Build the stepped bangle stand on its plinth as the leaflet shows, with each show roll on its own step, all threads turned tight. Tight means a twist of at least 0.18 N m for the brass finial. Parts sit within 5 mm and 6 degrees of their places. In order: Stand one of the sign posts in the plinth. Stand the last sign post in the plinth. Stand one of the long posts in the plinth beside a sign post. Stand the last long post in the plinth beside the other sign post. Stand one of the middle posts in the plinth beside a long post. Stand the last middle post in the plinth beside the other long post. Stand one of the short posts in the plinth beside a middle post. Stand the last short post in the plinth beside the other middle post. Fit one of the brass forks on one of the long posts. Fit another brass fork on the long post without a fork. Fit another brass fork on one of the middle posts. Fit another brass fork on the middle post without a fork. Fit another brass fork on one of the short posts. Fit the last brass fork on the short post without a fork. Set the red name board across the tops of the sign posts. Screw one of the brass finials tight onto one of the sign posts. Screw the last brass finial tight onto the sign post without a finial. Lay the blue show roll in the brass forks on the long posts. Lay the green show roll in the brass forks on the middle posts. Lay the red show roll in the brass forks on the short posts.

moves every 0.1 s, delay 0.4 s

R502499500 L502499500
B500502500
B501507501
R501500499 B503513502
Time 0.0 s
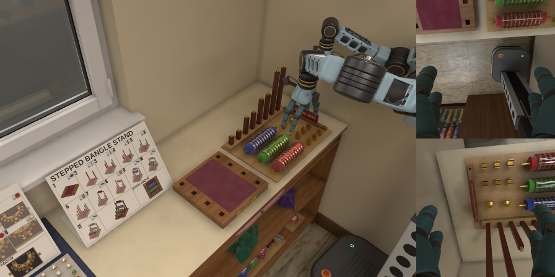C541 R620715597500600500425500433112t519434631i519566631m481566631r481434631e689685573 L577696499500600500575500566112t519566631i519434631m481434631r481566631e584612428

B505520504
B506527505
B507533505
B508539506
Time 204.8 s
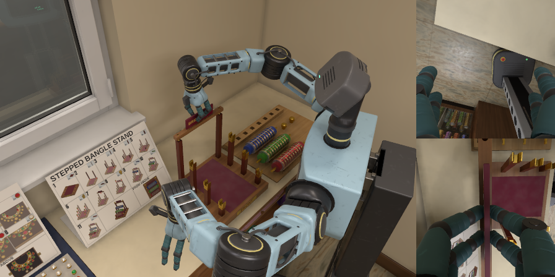C541 R490710521513598514571500430000t519493630i519509631m481509630r481493631e557661532 L479729397500600500544500590112t519566631i519434631m481434631r481566631e512646333

hold
R501500500t500509496i500483491m500483491r500516492
Rt500500499i500501500m500501500r500501500
Rt500498500i500502500m500502500r500498500
Rt500496500i500504500m500504500r500496500
Rt500489500i500510500m500510500r500489500
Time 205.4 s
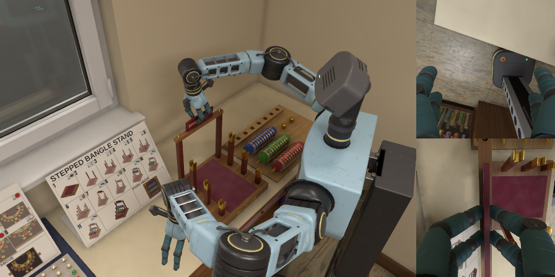C541 R490713521513598513571500430000t519493630i519509631m481509630r481493631e557663533 L479729397500600500544500590112t519566631i519434631m481434631r481566631e512646333

Rt500488500i500510500m500511500r500487500
Rt500492500i500506500m500506500r500491500
Rr500496500
R502493500
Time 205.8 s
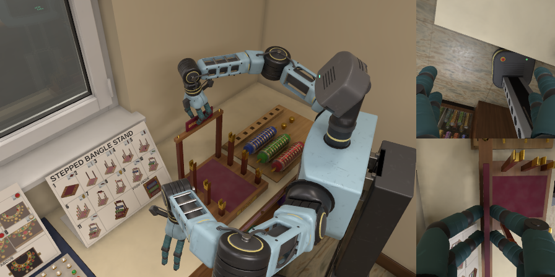C541 R490713521513598513571500430005t519490631i519512631m481512631r481491631e557663533 L479729396500600500544500590112t519566631i519434631m481434631r481566631e512646333

R502482500
R507472504499498500500
R515466510499496501500
R528470521497491502500
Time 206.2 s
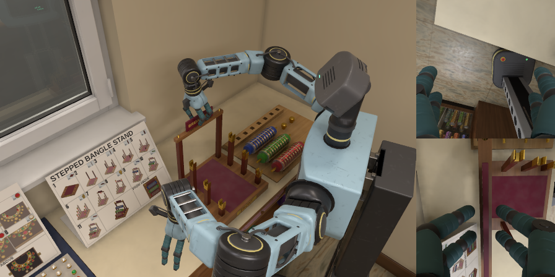C541 R490713521513598513571500430024t519480631i519520631m481521631r481480631e557663533 L479729397500600500544500590112t519566631i519434631m481434631r481566631e512646333

R542480532496487504500
R551491540494484504500
R556496544493482504500
R558499544493481503500
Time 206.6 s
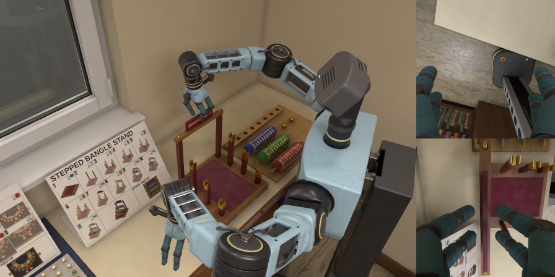C541 R491706522513598513573500431024t519480631i519520631m481520631r481480631e559660533 L478729396500600500544500590112t519566631i519434631m481434631r481566631e512646333

R558501544493481503500
R557505542494480502500
R554511540495479501500
R550518537496477500500
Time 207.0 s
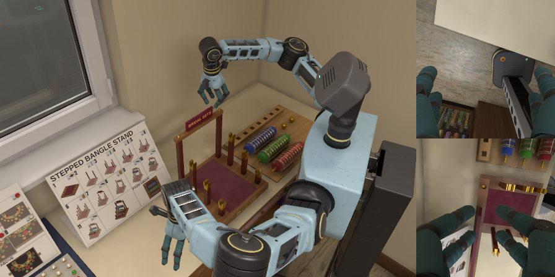C541 R506701533506599509583500445024t519480631i519520631m481520631r481480631e576660545 L479729397500600500544500590112t519566631i519434631m481434631r481566631e512646333

R546524534497476500500
R541529530498476500500
R538532527499476499500
R536533525500476499500
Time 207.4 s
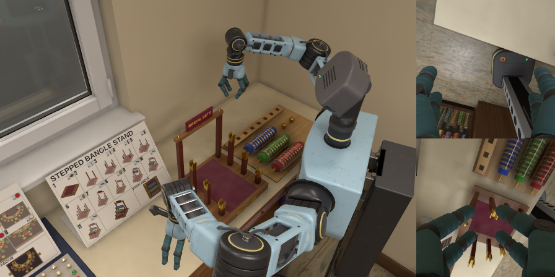C541 R524702547500600503594501465024t519480631i519520631m481520631r481480631e598666552 L479729397500600500544500590112t519566631i519434631m481434631r481566631e512646333

R536533525501476499500
R536533525501476500500
R536533525500476500500
R536533524500476500500
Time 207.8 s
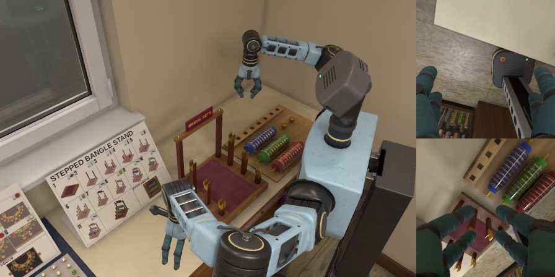C541 R539711558500600499600500493024t519480631i519520631m481520631r481480631e614672553 L479729397500600500544500590112t519566631i519434631m481434631r481566631e512646334

R535533525500476500500
R535533525501476500500
R535533525501476500500
R535533525501476500500e519507490
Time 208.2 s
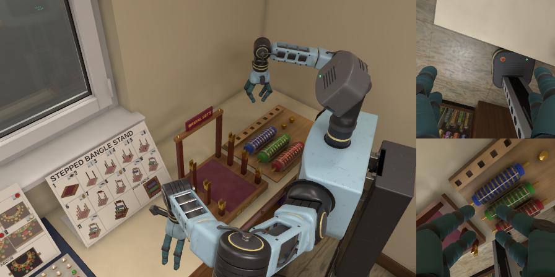C541 R551722567500600499598500521024t519480631i519520631m481520631r481480631e625677550 L479729397500600500544500590112t519566631i519434631m481434631r481566631e512646334

R535533524501476500500e516508490
R535533524500476500500
R535533524500476500500
R536534525500476500500
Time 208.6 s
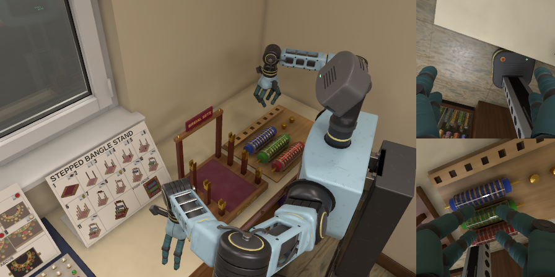C541 R562734575500600499588500547024t519480631i519520631m481520631r481480631e633679547 L479729397500600500544500590112t519566631i519434631m481434631r481566631e512646334

R535535525501476500500
R533538524501477500500
R530541522501478501500
R526543519501480500500
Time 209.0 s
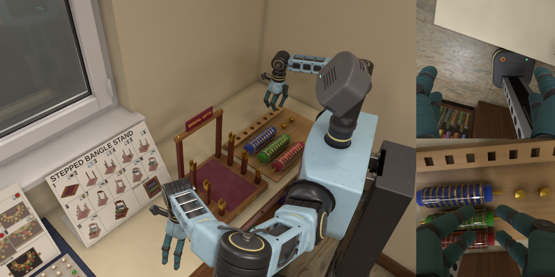C541 R574745584500600499572500570024t519480631i519520631m481520631r481480631e639681544 L479729397500600500544500590112t519566631i519434631m481434631r481566631e512646334

R520541515501483500500
R513535511501487500500
R509527507501491500500
R505518504
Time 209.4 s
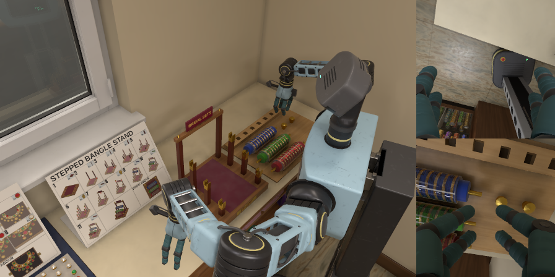C541 R585759592500600499550501586024t519480631i519520631m481520631r481480631e640681544 L479729397500600500544500590112t519566631i519434631m481434631r481566631e512646334

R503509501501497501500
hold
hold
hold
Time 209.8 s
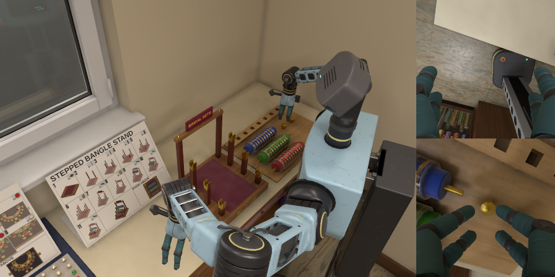C541 R591771597501600499535501594024t519480631i519520631m481520631r481480631e636682546 L479729397500600500544500590112t519566631i519434631m481434631r481566631e512646334

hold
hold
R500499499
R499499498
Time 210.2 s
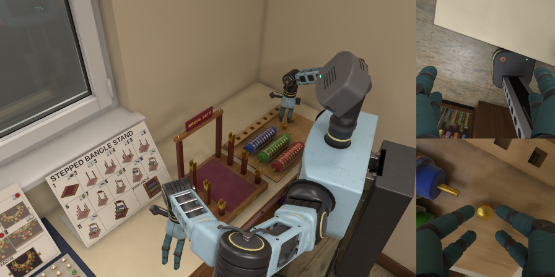C541 R591774597500600500532500595024t519480631i519520631m481520631r481480631e635682546 L479729397500600500544500590112t519566631i519434631m481434631r481566631e512646334

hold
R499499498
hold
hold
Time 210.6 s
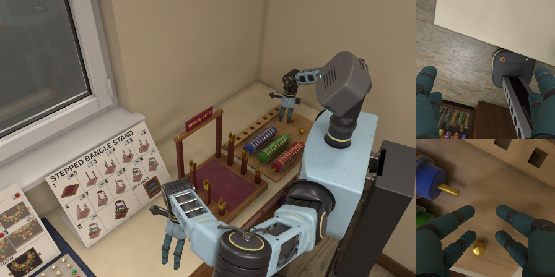C541 R591774597500600500532500595024t519480631i519520631m481520631r481480631e635682546 L479729397500600500544500590112t519566631i519434631m481434631r481566631e512646334

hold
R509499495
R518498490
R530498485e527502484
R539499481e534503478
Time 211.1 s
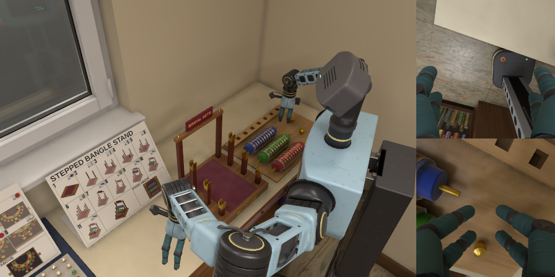C541 R591774597500600500532500595024t519480631i519520631m481520631r481480631e635682546 L479729397500600500544500590112t519566631i519434631m481434631r481566631e512646334

R544502478
R543506477
R532515483
R519523490
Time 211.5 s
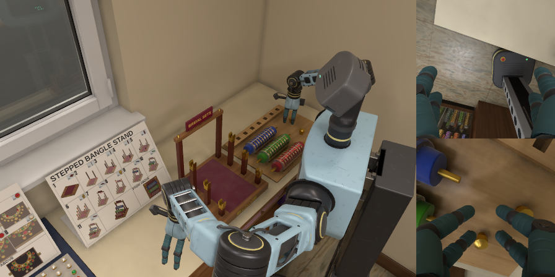C541 R597774594500600500532500595024t519480631i519520631m481520631r481480631e640681544 L479729397500600500544500590112t519566631i519434631m481434631r481566631e512646334

R507525496
R503521498500501499500
R501513499
hold
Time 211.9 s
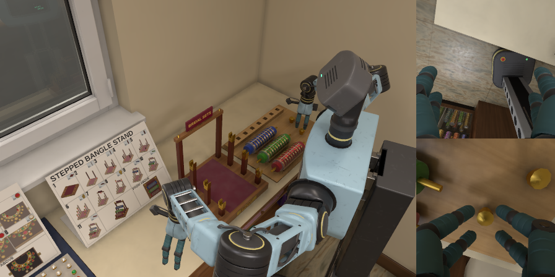C541 R610777587500600500532500595024t519480631i519520631m481520631r481480631e650682536 L479729397500600500544500590112t519566631i519434631m481434631r481566631e512645334

hold
hold
hold
hold
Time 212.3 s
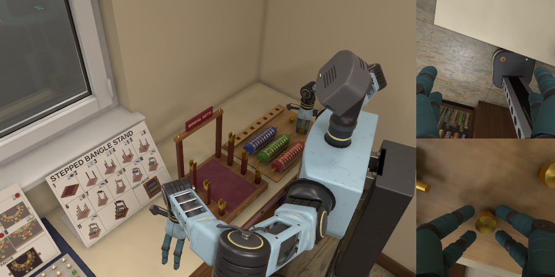C541 R611784587501600500533500594024t519480631i519520631m481520631r481480631e647682538 L479729397500600500544500590112t519566631i519434631m481434631r481566631e512645334

Rt500504500i500495500m500495500r500505500
hold
Rt500504500i500495500r500505500
Rt500504500i500495500m500495500r500505500
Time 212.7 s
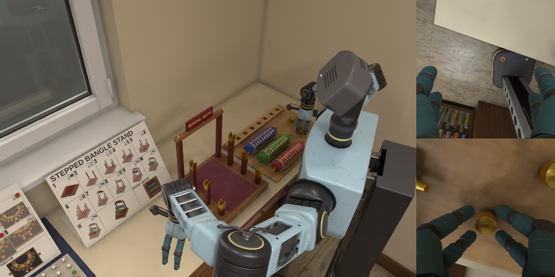C541 R611784587501600500533500594024t519480631i519520631m481520631r481480631e647682538 L479729397500600500544500590112t519566631i519434631m481434631r481566631e512645334

Rt500504500i500495500m500495500r500505500
Rt500504500i500495500r500505500
Rt500504500i500495500m500495500r500505500
Rt500504500i500495500m500495500r500505500
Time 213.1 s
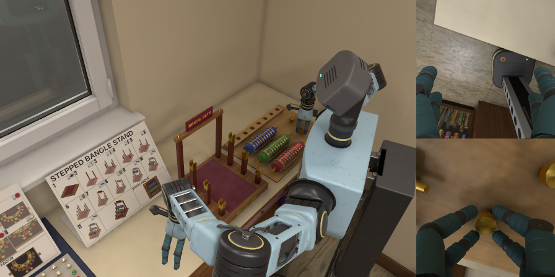C541 R611784587501600500533500594015t519484631i519515631m481516631r481485631e647682538 L479729397500600500544500590112t519566631i519434631m481434631r481566631e512645334

Rt500504500i500494500m500498500r500501500
Rt500504500i500500499m500501500r500499500
Rt500505500i500501499
Rt500502500i500497499m500498499r500503499
